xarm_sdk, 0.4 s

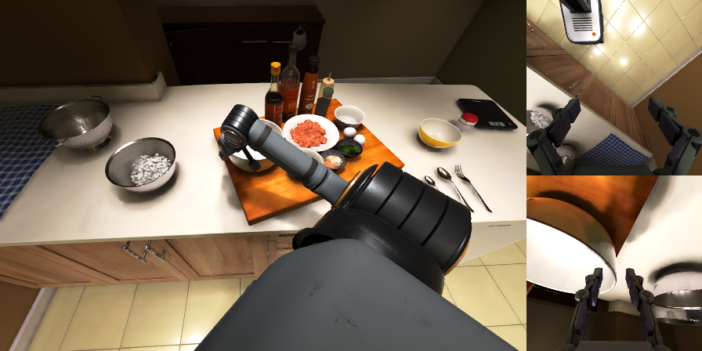R 503 -341 140, 49 -18 -86, 17 98 -10, 40. L 402 337 379, 0 0 -100, 0 100 0, 106. Camera 104 -55 639, 41 -45 -79, -74 -67 0
right.set_servo_cartesian([502.9, -340.6, 140.0, -173.2, 30.4, 173.3])
right.set_gripper_position(321)
left.set_servo_cartesian([402.3, 337.4, 379.3, 180.0, -0.1, -180.0])
left.set_gripper_position(850)

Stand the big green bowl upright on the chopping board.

right.set_servo_cartesian([477.9, -331.5, 203.8, -172.7, 30.1, 173.5])
right.set_gripper_position(724)
left.set_servo_cartesian([402.1, 337.4, 379.5, 180.0, 0.0, -180.0])
